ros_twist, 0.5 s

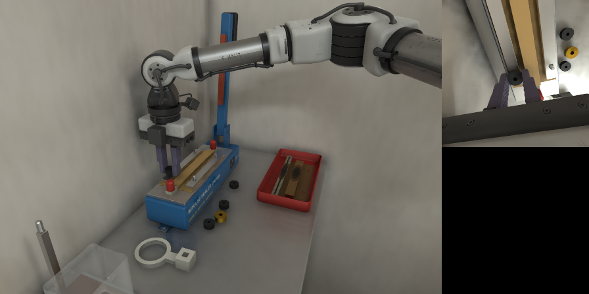R 837 75 98, 0 0 -100, -94 -35 0, 23. Base. Camera 345 405 428, 64 -64 -43, -71 -71 0

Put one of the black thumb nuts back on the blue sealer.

twist: {linear: {x: 0.000, y: 0.000, z: 0.001}, angular: {x: 0.00, y: 0.00, z: -1.43}}
gripper: {position: 0.034}
cmd_vel: {linear: {x: 0.000, y: 0.000}, angular: {z: 0.000}}
